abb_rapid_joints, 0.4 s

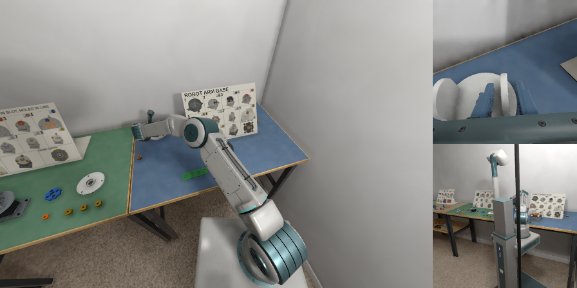R joints -33 65 38 63 79 -63 104, 659 505 58, 82 -5 -57, -6 -100 0, 32. Torso joints 483. Base. Head 2 48. Camera 3 153 642, 67 2 -74, 4 -100 0
MoveAbsJ [-33.2,65.3,38.1,62.5,79.3,-63.3,104.3], vmax, fine, tool0;
g_MoveTo 31.8;
Set_torso [482.7];
Set_base [0.0,0.0,0.0];
Set_head [2.0,48.0];

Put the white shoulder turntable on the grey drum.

MoveAbsJ [-33.3,66.3,37.8,61.6,78.9,-62.7,104.4], vmax, fine, tool0;
Set_head [2.0,47.8];
